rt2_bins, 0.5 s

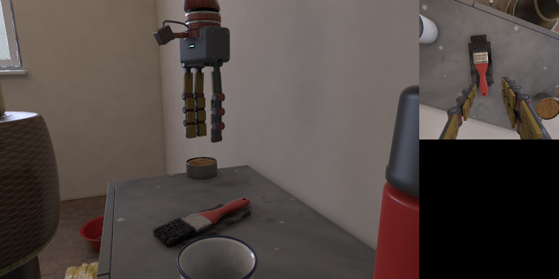R 180 -575 179, 0 1 -100, 40 92 1, 50. Camera -284 -832 272, 86 46 -21, 47 -88 -3

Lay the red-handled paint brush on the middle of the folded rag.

1 128 128 128 128 128 128 159
